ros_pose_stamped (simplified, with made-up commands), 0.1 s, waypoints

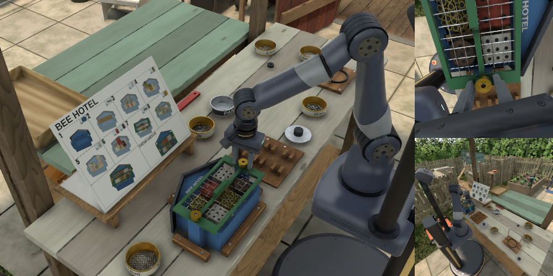R 368 250 141, 0 -1 -100, 99 16 0, 37. Base. Camera -117 1115 1139, 43 -60 -67, -81 -58 0
pose: {position: {x: 0.3677, y: 0.2502, z: 0.1410}, orientation: {x: 0.648, y: 0.762, z: -0.002, w: 0.002}}
gripper: {position: 0.0371}
base: {forward: 0.0000, left: 0.0000, turn_left: 0.000}

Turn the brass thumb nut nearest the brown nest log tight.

pose: {position: {x: 0.3674, y: 0.2501, z: 0.1416}, orientation: {x: 0.281, y: 0.960, z: 0.002, w: 0.003}}
base: {forward: 0.0000, left: -0.0006, turn_left: 0.000}
